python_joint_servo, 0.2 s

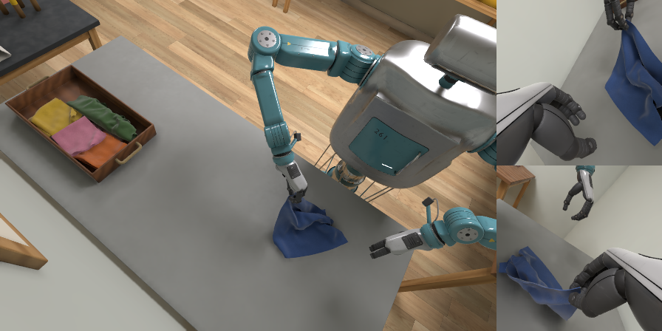R joints 105 62 -116 115 109 -26 -29, 453 -166 985, 8 19 -98, 41 89 20, 0, tips 15 42 122, 21 55 124, 4 54 123. L joints 103 54 -103 128 61 -54 49, 443 140 1011, 0 0 -100, -82 58 0, 34, tips 15 -23 124, 21 -71 125, 4 -71 125. Torso joints 329. Base. Camera 870 -165 1792, -45 -19 -87, -58 80 12
right.servo_j([1.834, 1.080, -2.016, 2.004, 1.898, -0.452, -0.502])
right.gripper.move(0.000)
right.move_thumb(0.015, 0.042, 0.122)
right.move_index(0.021, 0.055, 0.124)
right.move_middle(0.004, 0.054, 0.123)
left.servo_j([1.799, 0.941, -1.796, 2.226, 1.068, -0.946, 0.853])
left.gripper.move(0.034)
left.move_thumb(0.015, -0.023, 0.124)
left.move_index(0.021, -0.071, 0.125)
left.move_middle(0.004, -0.071, 0.125)
torso.move(0.329)
base.move(0.000, 0.000, 0.000)

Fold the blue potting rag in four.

right.servo_j([1.800, 1.151, -2.013, 1.986, 1.991, -0.474, -0.663])
right.move_thumb(0.017, 0.049, 0.119)
right.move_index(0.020, 0.048, 0.121)
right.move_middle(0.004, 0.053, 0.123)
left.servo_j([1.802, 0.941, -1.794, 2.228, 1.071, -0.949, 0.853])
left.move_thumb(0.015, -0.022, 0.124)
torso.move(0.328)
